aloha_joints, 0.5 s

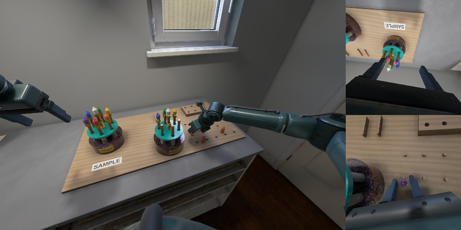R joints 78 48 -91 97 65 -53 -149, 571 -184 52, 47 23 -85, 43 -90 -1, 31. L joints 82 69 -51 123 -97 103 51, 428 306 285, 45 2 -89, -3 100 0, 90. Torso joints 404. Base. Head -8 36. Camera 116 -12 497, 80 -11 -59, -14 -99 0
[1.437, 1.199, -0.884, 2.144, -1.691, 1.797, 0.881, 0.82, 1.358, 0.834, -1.594, 1.692, 1.132, -0.917, -2.596, 0.29, 0.404, 0.000, 0.000, 0.000, -0.138, 0.634]

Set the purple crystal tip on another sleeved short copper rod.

[1.437, 1.200, -0.884, 2.144, -1.691, 1.797, 0.881, 0.82, 1.347, 0.831, -1.597, 1.685, 1.122, -0.906, -2.595, 0.12, 0.404, 0.000, 0.000, 0.000, -0.140, 0.634]
